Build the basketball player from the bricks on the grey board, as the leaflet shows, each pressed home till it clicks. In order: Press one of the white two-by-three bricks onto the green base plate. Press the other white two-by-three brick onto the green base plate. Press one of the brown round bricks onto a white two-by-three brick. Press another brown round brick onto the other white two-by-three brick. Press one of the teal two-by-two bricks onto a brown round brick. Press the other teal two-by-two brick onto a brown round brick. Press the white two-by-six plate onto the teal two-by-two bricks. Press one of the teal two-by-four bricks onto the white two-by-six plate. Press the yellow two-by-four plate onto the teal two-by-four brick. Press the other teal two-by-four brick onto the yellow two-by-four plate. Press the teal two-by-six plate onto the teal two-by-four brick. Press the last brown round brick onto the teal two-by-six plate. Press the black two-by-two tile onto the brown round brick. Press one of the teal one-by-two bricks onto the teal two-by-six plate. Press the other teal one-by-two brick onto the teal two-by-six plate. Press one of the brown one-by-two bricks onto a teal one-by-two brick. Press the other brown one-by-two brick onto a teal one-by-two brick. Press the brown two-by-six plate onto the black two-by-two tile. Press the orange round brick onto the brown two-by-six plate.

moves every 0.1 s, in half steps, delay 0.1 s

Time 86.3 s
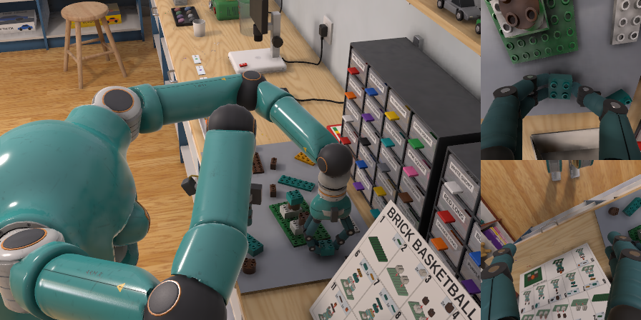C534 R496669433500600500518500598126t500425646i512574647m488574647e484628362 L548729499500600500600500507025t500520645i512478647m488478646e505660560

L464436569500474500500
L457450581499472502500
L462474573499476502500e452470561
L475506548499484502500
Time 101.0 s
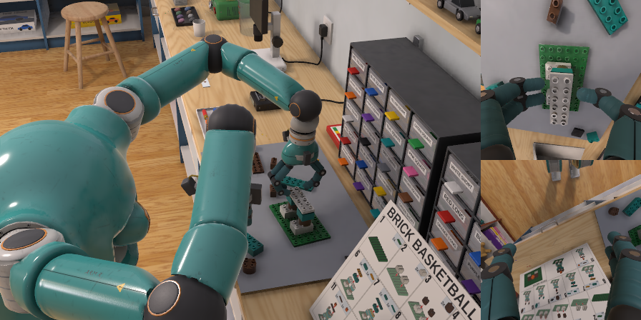C534 R496669433500600500518500598126t500425646i512574647m488574647e484628362 L532716533495600498595505532040t500529629i512472631m488472631e483649587

hold
hold
L502500496t500494501i500504500m500504500
L503502490501500498500t500486501i500512500m500512500e505494496
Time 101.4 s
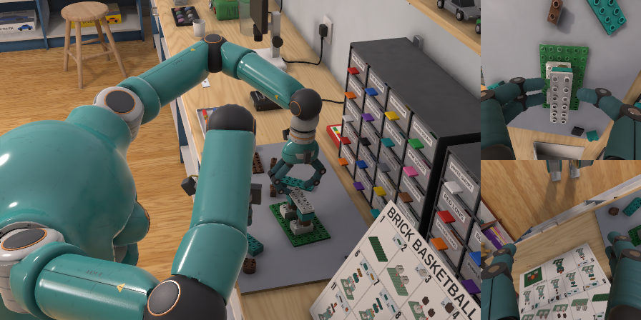C534 R496669433500600500518500598126t500425646i512574647m488574647e484628362 L532715533495600498595506532040t500529629i512472631m488472631e483649587

L505502487i500512500m500512500
L506502485502500496500t500501499i500501499m500501499
L507502483t500498497i500503498m500504498
L506502480502500496500t500502500i500504500m500504500
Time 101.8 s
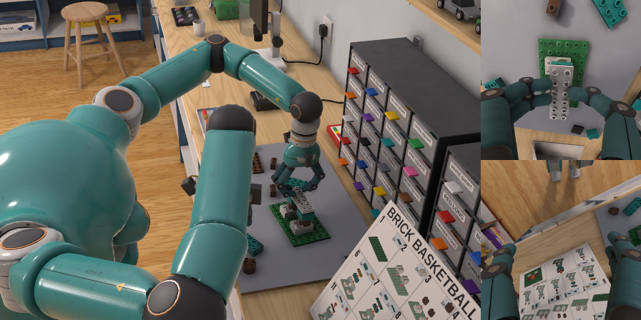C534 R496669433500600500518500598126t500425646i512574647m488574647e483628362 L533716531497600499595503532022t500520630i512481630m488480630e484649585

L505502482t500499501i500504501m500504501
L506502485501500498500t500497501i500503501m500503501
L506500489t500495497i500503498m500504498
L502502492t500489494i500508496m500509496
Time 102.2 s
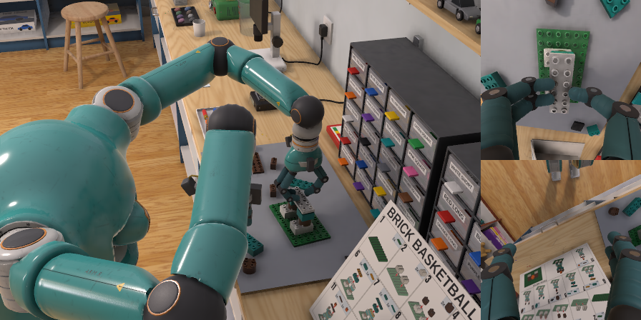C534 R496669433500600500518500598126t500425646i512574647m488574647e483628362 L534716527498600500595502532016t500518630i512485631m488485631e487650583

L500504496499500497500t500499499i500502499m500502499
L501510498t500497499i500504499m500503499
L499516502t500504503i500497502m500496502
L497522501t500503503i500497502
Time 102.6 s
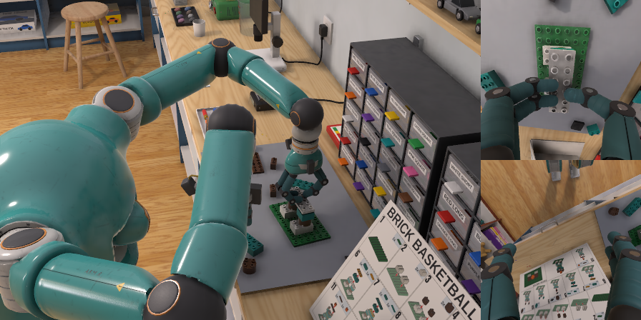C534 R496669433500600500518500598126t500425646i512574647m488574647e483628362 L535717526499600500595501532006t500512627i512489628m488490628e487650583

L498528504i500495503m500495503
L496534503501500503500t500504504i500495504
L495530504i500494505m500495504
L496526503t500505505i500493506m500494505
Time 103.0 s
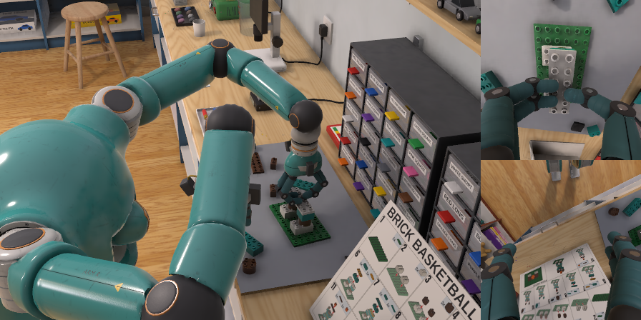C534 R496669433500600500518500598126t500425646i512574647m488574647e483628362 L535718526500600500595500532006t500513626i512489627m488489627e487651583

L499512502t500506506i500492507m500493506
L500498500m500492506
L500496500t500506506i500491507m500492506
Lt500505504
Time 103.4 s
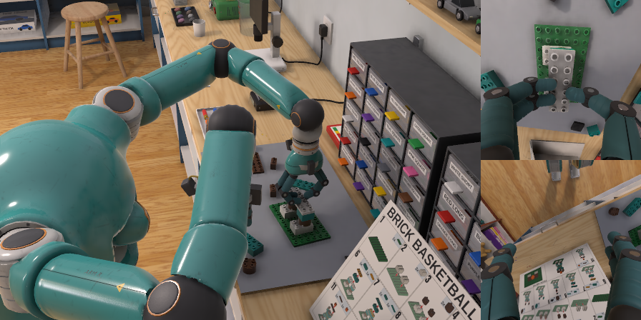C534 R496669433500600500518500598126t500425646i512574647m488574647e484628362 L535718526499600500595501532011t500515629i512487630m488486631e488651583

Lt500503502
Lt500498498i500496502m500498502
L496502498500498500500t500500497i500493501m500495501
L493482496500496500500t500509497i500483500m500485500
